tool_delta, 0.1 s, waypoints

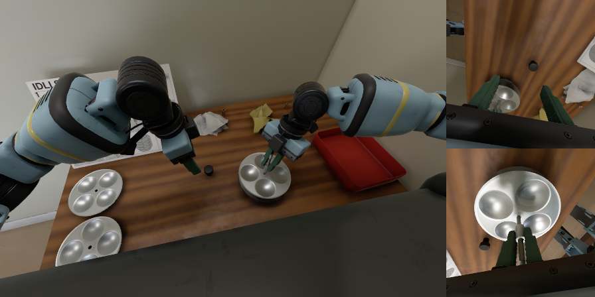R 134 442 269, -27 94 -21, 63 1 -78, 14. L -78 360 242, 19 98 8, -33 -1 94, 70. Base. Camera 564, 0 80 60, 100 0 0

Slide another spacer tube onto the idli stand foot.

R506500516501501500486 L499500501500500500500 B500500500
